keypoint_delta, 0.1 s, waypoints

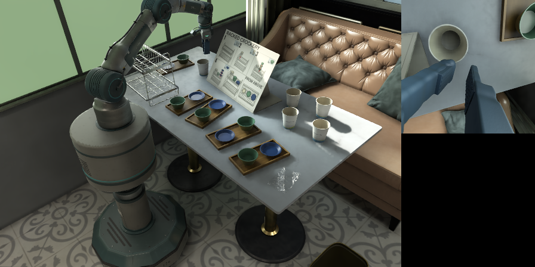R -30 834 1844, -2 99 14, -15 -14 98, 22. Base. Camera 1717, -4 62 79, 100 7 0

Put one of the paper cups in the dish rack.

R483506437498500501498500501 B500501500
